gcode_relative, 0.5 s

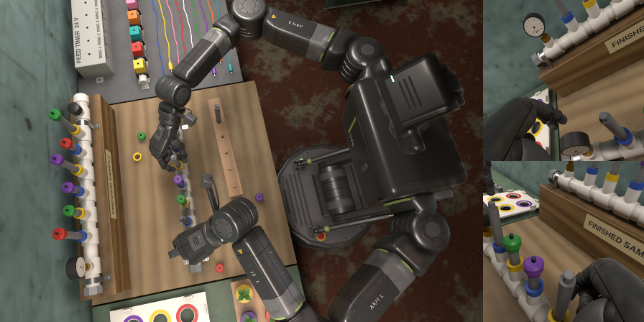R 597 -88 83, -23 41 -88, 87 49 0, 13, tips 16 27 124, 15 66 125, 7 44 66, -10 41 60, -22 41 54. L 566 140 160, 0 0 -100, -97 -26 0, 85, tips 15 3 124, 24 -97 127, 6 -97 125, -10 -41 66, -22 -39 59. Base. Camera 464 193 991, -6 -27 -96, -98 19 0

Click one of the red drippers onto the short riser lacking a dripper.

T1 G91 G1 X0.0 Y0.0 Z-0.6 A0.0 B0.0 C0.0 S22.5
T1 M100 (thumb) 0.0 -7.5 0.0
T1 M100 (index) -0.1 6.6 0.1
T1 M100 (middle) 0.0 -0.6 3.0
T1 M100 (ring) 0.1 -1.0 2.6
T1 M100 (little) -0.3 0.0 1.4
T2 G91 G1 X-85.2 Y-2.7 Z-38.4 A0.0 B0.0 C0.0 S43.7
T2 M100 (thumb) 0.1 -18.6 0.1
T2 M100 (index) -0.3 17.1 0.0
T2 M100 (middle) -0.1 15.3 0.0
